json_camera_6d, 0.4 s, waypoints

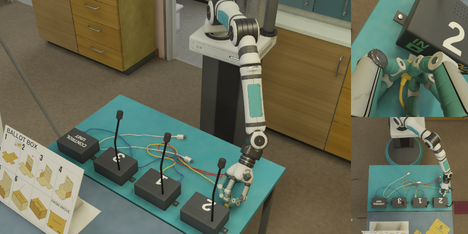R 193 313 1584, -42 91 -1, -58 -26 78, 9, tips 0 -11 141, 6 -3 137, 7 8 140, -2 15 142, -12 -10 143. Base. Camera 2053, -1 -78 -63
{"arm": {"position": [0.193, 0.313, 1.584], "rotation": [-0.700, -0.335, -0.631, -0.575, -0.260, 0.776], "gripper": 0.009, "thumb": [0.000, -0.011, 0.141], "index": [0.006, -0.003, 0.137], "middle": [0.007, 0.008, 0.140], "ring": [-0.002, 0.015, 0.142], "little": [-0.012, -0.010, 0.143]}, "base": [0.000, 0.000, 0.000]}

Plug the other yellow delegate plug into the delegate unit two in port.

{"arm": {"position": [0.189, 0.319, 1.576], "rotation": [-0.698, -0.351, -0.624, -0.575, -0.245, 0.781], "gripper": 0.000, "thumb": [0.000, -0.002, 0.136], "index": [-0.004, 0.002, 0.132], "middle": [-0.004, -0.005, 0.130], "ring": [0.005, -0.006, 0.128], "little": [0.008, 0.004, 0.128]}, "base": [0.000, 0.000, 0.000]}
